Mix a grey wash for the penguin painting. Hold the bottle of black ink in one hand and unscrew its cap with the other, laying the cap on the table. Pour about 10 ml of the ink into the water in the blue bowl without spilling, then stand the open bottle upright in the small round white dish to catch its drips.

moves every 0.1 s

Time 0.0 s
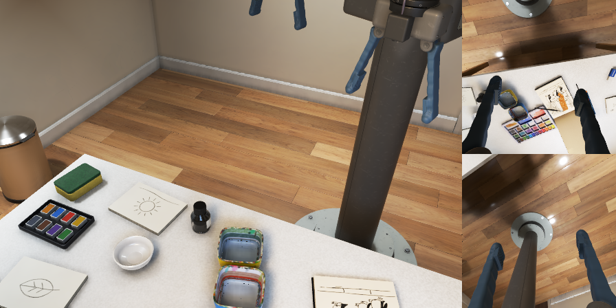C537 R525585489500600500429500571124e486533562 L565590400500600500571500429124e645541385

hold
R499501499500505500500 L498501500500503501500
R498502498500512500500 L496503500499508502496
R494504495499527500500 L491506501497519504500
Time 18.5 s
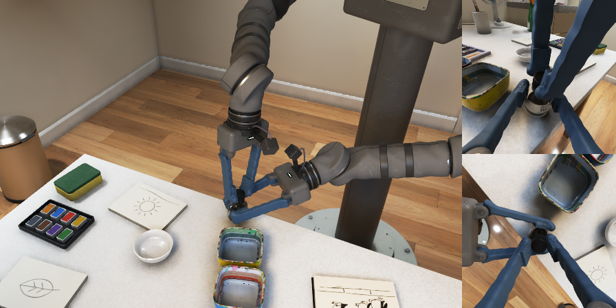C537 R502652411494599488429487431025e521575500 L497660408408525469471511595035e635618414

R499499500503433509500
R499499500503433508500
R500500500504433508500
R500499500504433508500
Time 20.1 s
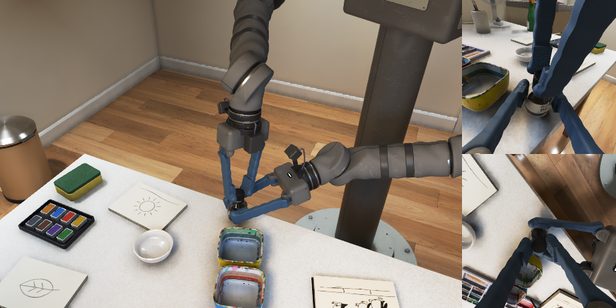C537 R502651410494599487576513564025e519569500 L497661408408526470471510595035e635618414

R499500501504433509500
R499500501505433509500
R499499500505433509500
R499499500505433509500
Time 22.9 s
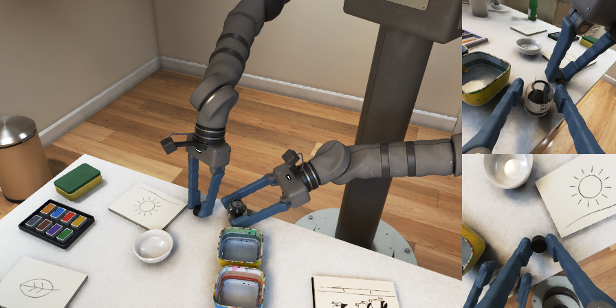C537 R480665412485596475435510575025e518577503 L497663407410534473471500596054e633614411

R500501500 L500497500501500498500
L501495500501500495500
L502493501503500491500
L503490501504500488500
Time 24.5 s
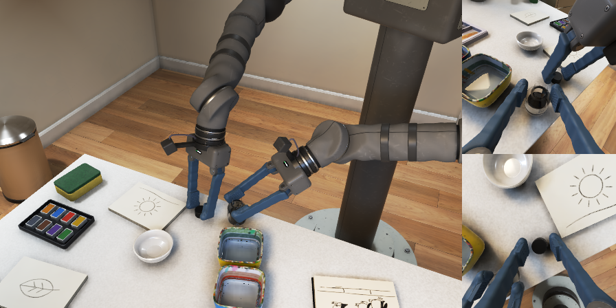C537 R480665412485596475435510575037e519577503 L498658408417550476472500596039e629602402

hold
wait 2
R500491500
R499482502 L500499500
R496468510e467479523 L500495499501499500500
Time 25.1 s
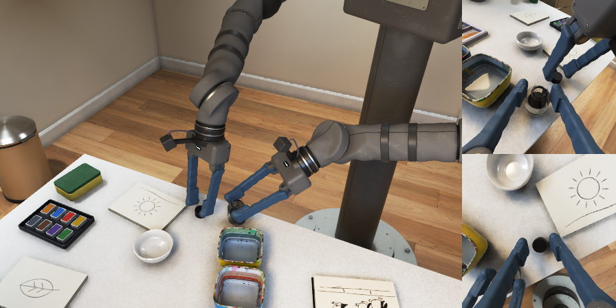C537 R480663412485596475435509575037e517575504 L498658408417550476472500596039e629602402

R494460520 L501488499502498500500
R489456531 L502476497504496501500
R487458540 L502466496507493501500
R488461547 L502461490510490502500
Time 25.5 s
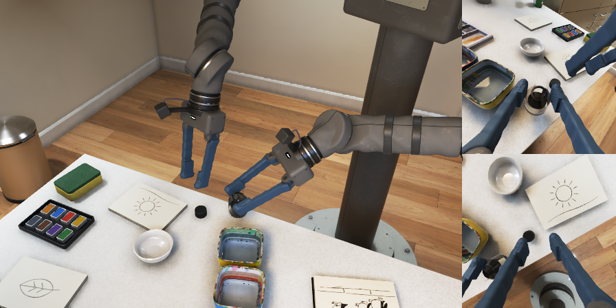C537 R477648423484595475435509575037e503566516 L499650407418550474467494594039e630600400

R491463550 L501462483513487502500
R496465552 L500473476515485502500
R501466553 L498483471517483503500
R504466554 L497492468517482503500
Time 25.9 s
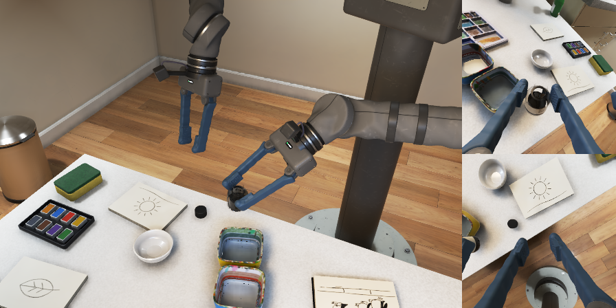C537 R475637439484595474435510575037e491556535 L498642399421554469452478585039e630596398

R506467552 L497498466518482503500
R506473543 L497500466518482503500
R505480533 L497501465517482503500
R503488520 L496501466517482503500
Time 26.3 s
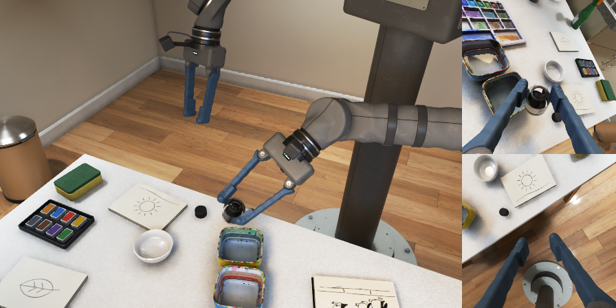C537 R477628453484595474435510575037e486548550 L497642387426558465437461567039e628596399

L496501466517482503500
L496500466518482503500
L497501466518482503500
R500500500500500500500 L497501466518482503500
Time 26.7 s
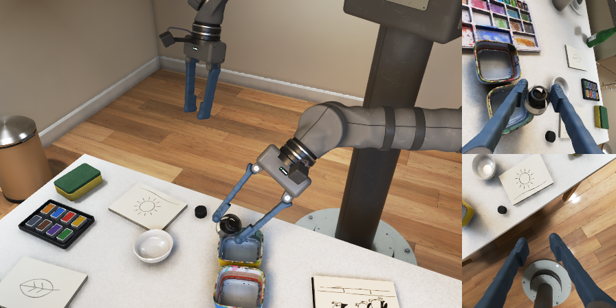C537 R478627454485596475435509575037e486547552 L495642376432563463427447544039e624595399

L497500467517482503500
L497501469518483503500
L497501473518484504500
L497502481519486506500
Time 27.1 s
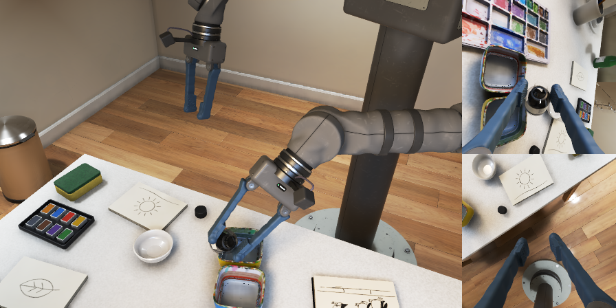C537 R478627454485596475435510575037e486547552 L494643366437569464423438517039e619594401

L497503489520487508500
L498504495520489509500
L498505498519490508500
L498503499515493507500
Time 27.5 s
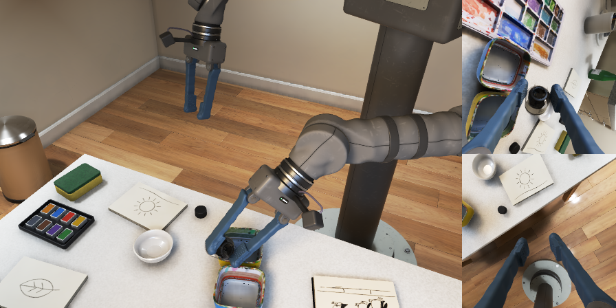C537 R478627454485596475435510575037e486547552 L493644364435570472428430493039e617594401

L499502500511495505500
L500501500507497503500
hold
hold
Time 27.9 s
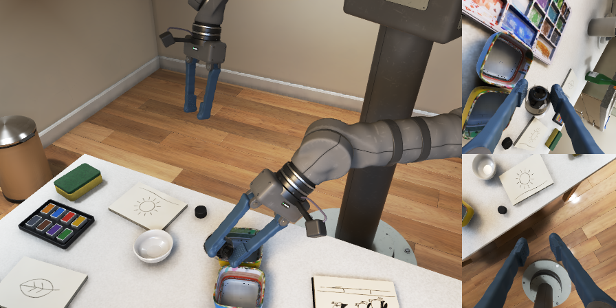C537 R478627454485596475435510575037e486547553 L493645365433570475431429485039e618595402

hold
L500500500
hold
hold
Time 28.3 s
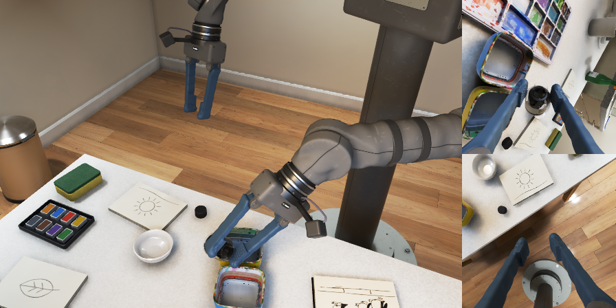C537 R478627454485596475435510575037e486547553 L493645364433570475431429485039e618595402

hold
hold
hold
hold
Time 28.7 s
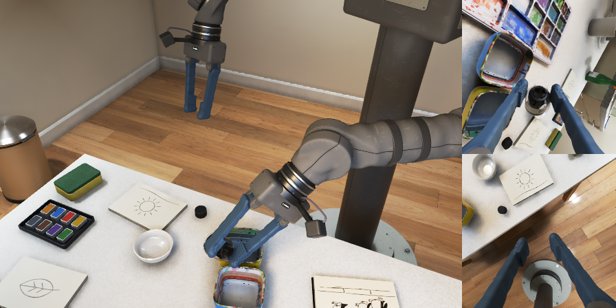C537 R478627454485596475435510575037e486547553 L493645365433570475431429485039e617595402

hold
hold
L500502499505498503500
L500504498511495505500
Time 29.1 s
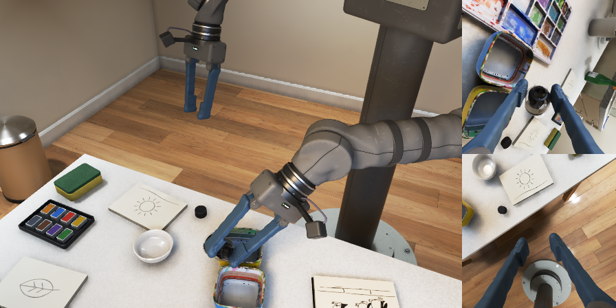C537 R478627454485596475435510575037e486547553 L493645364433570476432429482039e617595402

L500505498516493507500
L500505497517492508500
L500505498516492508500
L500505498515492508500
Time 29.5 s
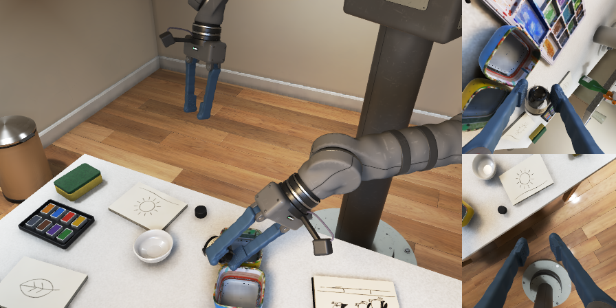C537 R478627454485596475435510575037e486547553 L493647364429568483441429463039e618596402

L499504499514493507500
L499505499513494506500
L499504499512495505500
L500503498510495505500
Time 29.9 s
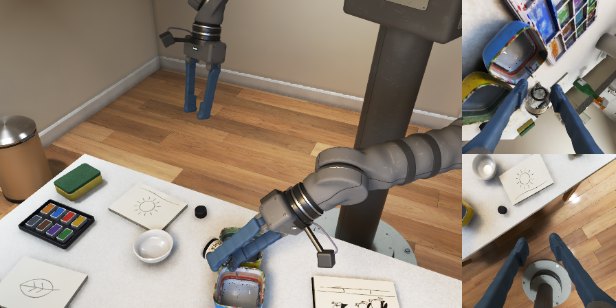C537 R478627454485596475435510575037e486547553 L493648363425566488448432449039e618598403

L500502499509496504500
L500501499507497503500
L500501500506498503500
L500500499504498502500
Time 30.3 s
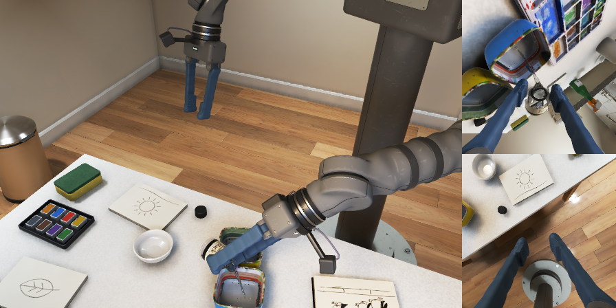C537 R478627454485596475435510575037e486547553 L493649363423564491453434441039e618599404

L500500500
hold
hold
hold
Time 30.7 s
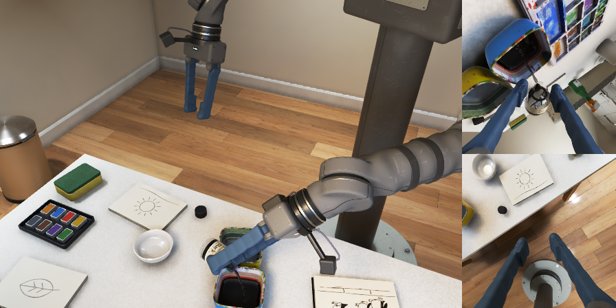C537 R478627454485596475435510575037e486547553 L493649363423563491454435440039e618599404

hold
hold
hold
hold
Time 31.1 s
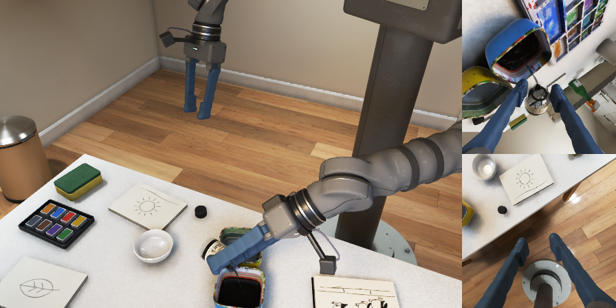C537 R478627454485596475435510575037e486547553 L493649363423563491454435440039e618599404

L500499500496502499500
L500499501492504497500
L501496501487506494500
L501495502484507492500
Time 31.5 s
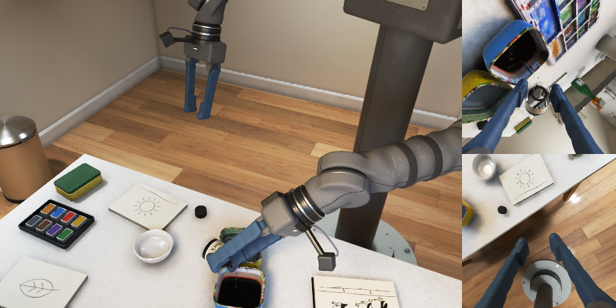C537 R478627454485596475435510575037e486547553 L493648363425565488448431449039e618598403

L501493502482508491500
L501493502481509491500
L501493501481509491500
L502493501481509491500
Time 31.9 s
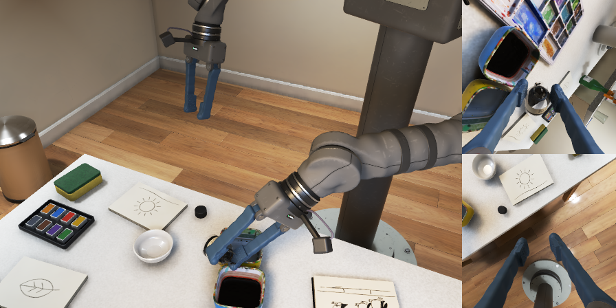C537 R478627454485596475435510575037e486547553 L493646364430569481437428470039e618596402

L502494501481509491500
L502493500482509492500
L502495500483508492500
L501495500485507493500
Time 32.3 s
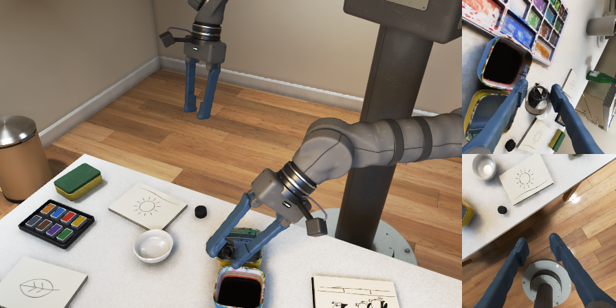C537 R478627454485596475435510575037e486547552 L494644364434570473429430491039e618594401

L501497501490505495500
L500498500
L500499500498501499500
hold
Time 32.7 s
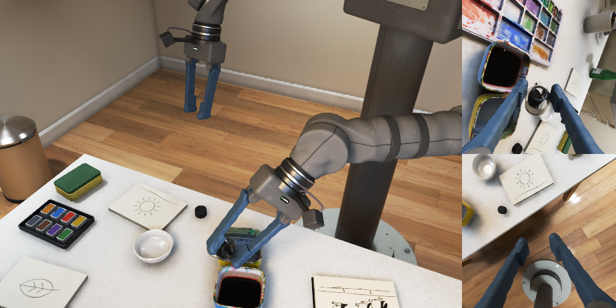C537 R478627454485596475435510575037e486547552 L494644364436570470427432498039e618594401

hold
hold
hold
hold
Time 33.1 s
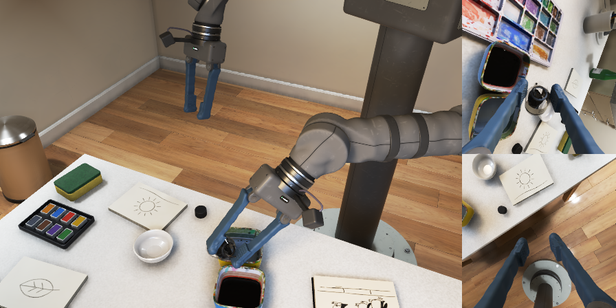C537 R478627454485596475435510575037e486547553 L494643364436570470427432498039e618594401

hold
hold
hold
hold
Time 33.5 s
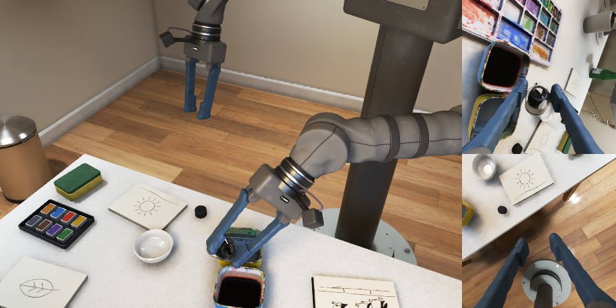C537 R478627454485596475435510575037e486547553 L494643364436570470427432498039e618594401

hold
hold
hold
hold
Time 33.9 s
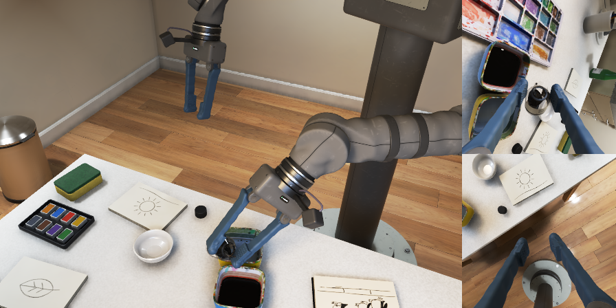C537 R478627454485596475435510575037e486547553 L494643364436570470427432498039e618594401

L498500501498501500500
L495500503496503499500
L489499506491507498500
L483499508487510497500
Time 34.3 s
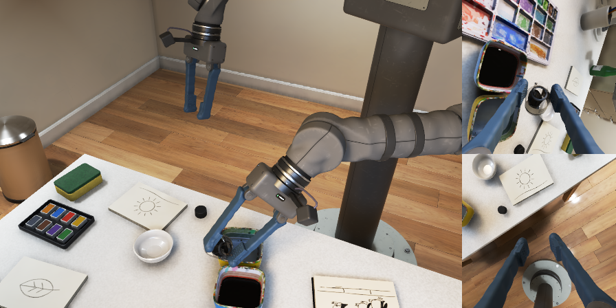C537 R478627454485596475435510575037e486547552 L492643365435569469426433506039e617594401

L479498510484512496500
L477499512483513496500
L476499513482513496500
L476498513481514496500
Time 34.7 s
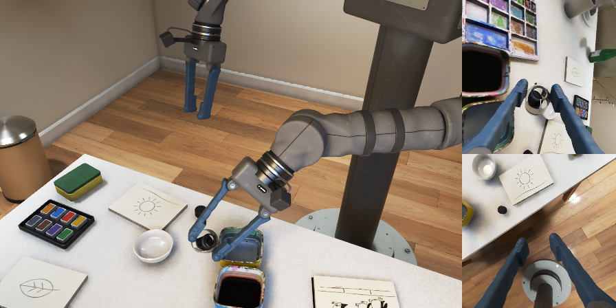C537 R478627454485596475435509575037e486547552 L484643369433566465426440529039e611593404

L475498513481514496500
L475499513481515496500
L475501513481514495500
L475501513481514495500
